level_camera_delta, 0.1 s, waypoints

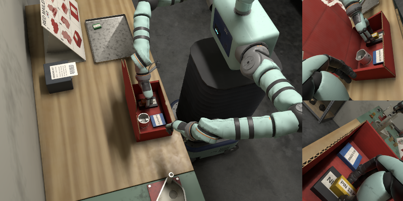R 55 1184 742, -1 100 0, 24 0 -97, 17, tips 13 23 104, 18 52 105, 4 53 106. L 167 1063 519, 0 100 0, 81 0 -59, 48, tips 13 -9 105, 18 -70 105, 3 -70 105. Base. Camera 1216, 5 85 53, 100 -6 0

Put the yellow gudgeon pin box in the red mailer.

R500500499500500500487t500499500i500501500m500501500 L500500500t499499499i500500500m500500500 B500500500
